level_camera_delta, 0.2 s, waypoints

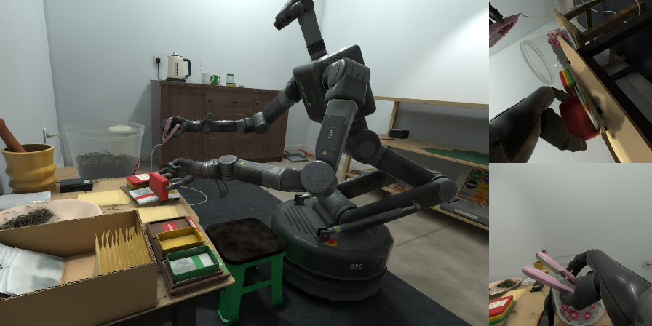R -327 218 1183, -36 42 -83, -79 -61 3, 36, tips 15 19 125, 23 72 125, 6 70 125, -10 41 61, -22 40 55. L -242 320 804, -73 21 -64, 66 1 -75, 88, tips 15 1 125, 24 -102 126, 6 -102 126, -10 -40 61, -21 -39 56. Base. Camera 379, 2 28 96, 100 -8 0

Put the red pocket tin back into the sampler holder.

R500500500500500500485t501505500i501498500m500498500r500500500l500500500 L500500500499500501485t501479501i499511502m500511500r500500498l500500498 B500500500
